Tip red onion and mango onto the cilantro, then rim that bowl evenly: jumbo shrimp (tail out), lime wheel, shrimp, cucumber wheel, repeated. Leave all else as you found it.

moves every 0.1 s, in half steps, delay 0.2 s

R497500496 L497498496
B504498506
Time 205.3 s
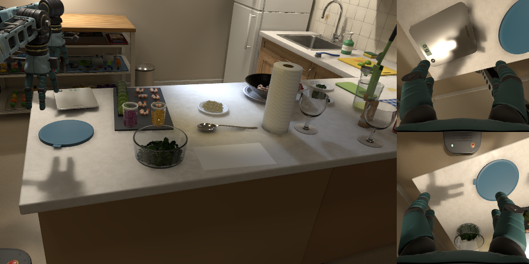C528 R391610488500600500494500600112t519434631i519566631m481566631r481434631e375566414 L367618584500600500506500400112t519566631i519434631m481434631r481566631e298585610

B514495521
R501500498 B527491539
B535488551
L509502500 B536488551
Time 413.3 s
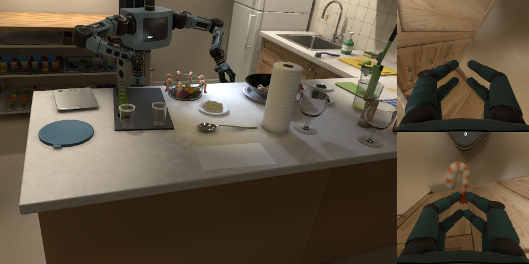C528 R430693698500600500599500515004t518490631i519511631m481507630r481495630e357614699 L567688776549581468434558547015t519516631i519485631m481484631r481515631e540618865

R499456502e500458500 L499456502e501458498
R497456501e500458500 L499456502e499458497
R498452499e500454500 L499452502e501452498
R498452499e500452500 L499450502e501452498
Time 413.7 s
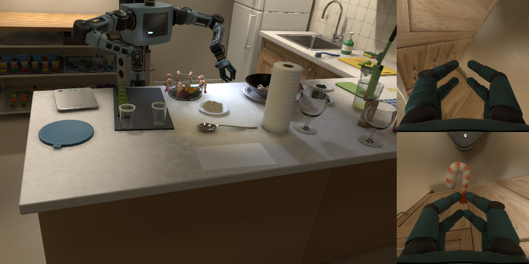C528 R430687698500600500599500515004t518490631i519511631m481507630r481495630e357607699 L568681775549581468434558547015t519516631i519485631m481484631r481515631e540611865

R499450502e503452499 L499452502e501452498
R499452502e503454499 L499454502e501454498
R499454502e503456499 L499454502e501456498
R499456502e503458499 L499456502e501458498
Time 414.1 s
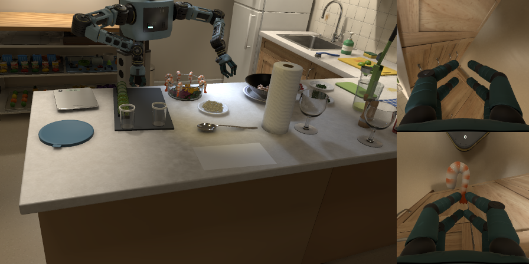C528 R430679698500600500599500515004t518490631i519511631m481507630r481495630e357599699 L568673776549581468434558547015t519516631i519485631m481484631r481515631e540603865

R499460502e503460499 L497458501e501460498
R499458502e502460501 L497458501e501460498
R499456502e503456499 L497456501e499456497
R499446502e500450500 L500448500e501450498
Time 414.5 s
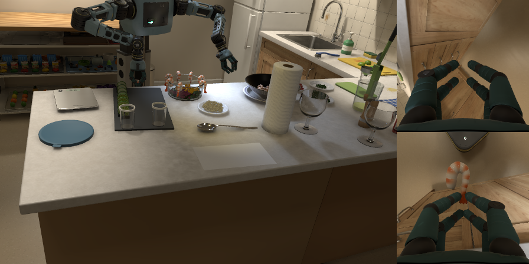C528 R430672698500600500599500515004t518490631i519511631m481507630r481495630e358592699 L568666776549581468434558547015t519516631i519485631m481484631r481515631e540596865

R499448502e503448499 L499450502e501450498
R497448501e500450500 L499448502e501450498
R497452501e501452498 L499450502e501452498
R497456501e503456499 L499454502e501456498
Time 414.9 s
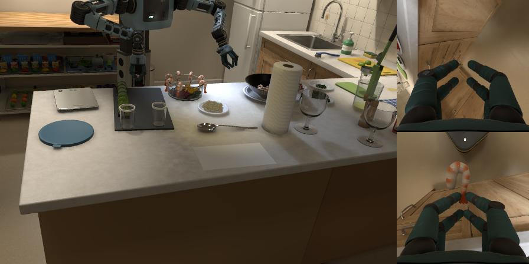C528 R431663698500600500599500515004t518490631i519511631m481507630r481495630e358583699 L568658775549581468434558547015t519516631i519485631m481484631r481515631e540587865

R499458502e503458499 L499458502e501458498
R499462502e503460499 L499460502e499460497
R499466502e505458498 L499466502e500458496
R499474502e505466498 L497474501e501470494
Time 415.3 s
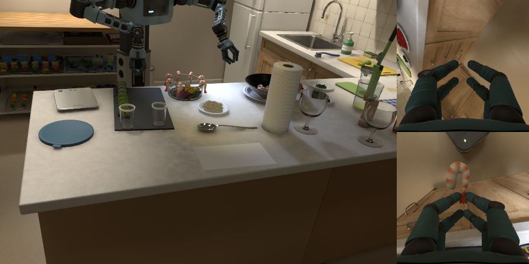C528 R430656698500600500599500515004t518490631i519511631m481507630r481495630e358576699 L568651776549581468434558547015t519516631i519485631m481484631r481515631e540580865

R499482502 L497482501e502476496
Le501492498
R499494502
hold
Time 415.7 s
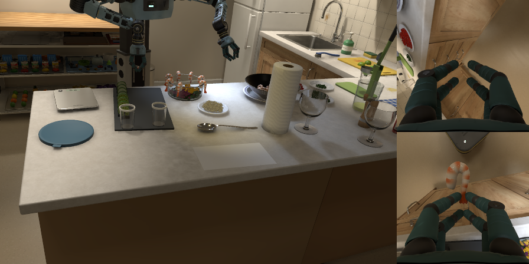C528 R430652698500600500599500515004t518490631i519511631m481507630r481495630e358572699 L568647775549581468434558547015t519516631i519485631m481484631r481515631e540575865

hold
hold
R499496502 L499496502
R499488502e501490498 L499488502e501490498
R499472502e500476500 L499472502e501476498
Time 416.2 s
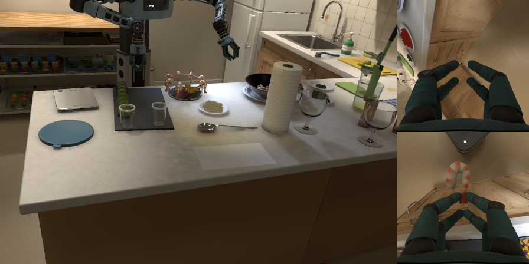C528 R430652698500600500599500515004t518490631i519511631m481507630r481495630e358572699 L568646776549581468434558547015t519516631i519485631m481484631r481515631e540575865

R497454501e500460500 L499454502e500460500
R497442501e499452502 L499440502e500450500
R497438501e500446500 L499438502e500446500
R499442502e501448498 L499444502e501446498
